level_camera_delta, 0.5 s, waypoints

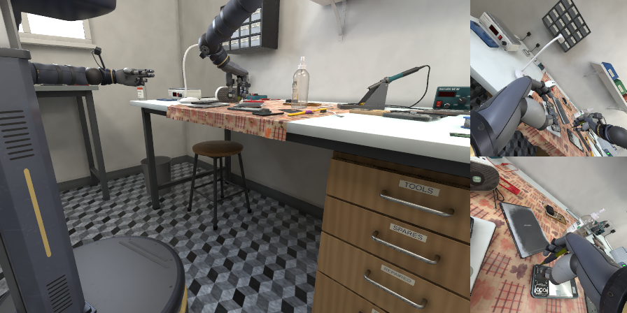R 13 39 1002, 13 99 9, 85 -15 50, 23, tips 15 28 124, 24 66 125, 6 67 125, -10 40 62, -22 39 58. L -383 -49 1109, 97 0 -24, -24 0 -97, 35, tips 15 -22 124, 24 -72 125, 6 -72 125, -10 -40 66, -22 -39 59. Base. Camera 856, 0 29 96, 100 0 0

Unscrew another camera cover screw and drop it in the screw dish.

R498508501498563500500t500500500i500500500m501499500r500499504l500500502 L501501501500500500499t500499500i500500500m500500500r500500500l500500499 B500500501
